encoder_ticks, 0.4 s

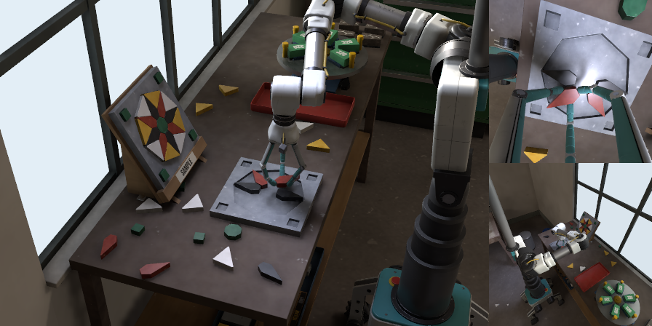R joints 108 12 -108 117 94 -71 117, 452 92 848, 1 0 -100, 97 -26 1, 33, tips 0 -23 199, 19 11 199, -20 11 199. Torso joints 291. Base. Camera 90 1424 1974, 26 -75 -61, -94 -33 -1
3275,2190,815,3382,3119,1242,3380,33,0,-23,199,19,11,199,-20,11,199,291,0,0,2048

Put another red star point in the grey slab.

3267,2187,808,3381,3108,1246,3382,18,0,-17,197,12,5,197,-11,5,197,291,0,0,2048
